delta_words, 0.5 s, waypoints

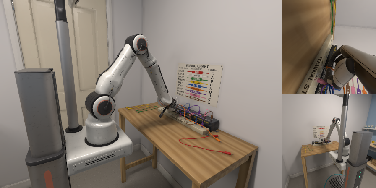R 311 417 1091, 79 55 29, -34 -1 94, 0, tips 23 53 154, 28 79 158, 9 64 89, -14 61 79, -32 60 72. Base. Camera 472, 0 24 97, 100 -1 0

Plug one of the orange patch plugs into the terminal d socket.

R up 6 tipaway 0t503509496i500489495m500500500r500500500l501499501 B500500500
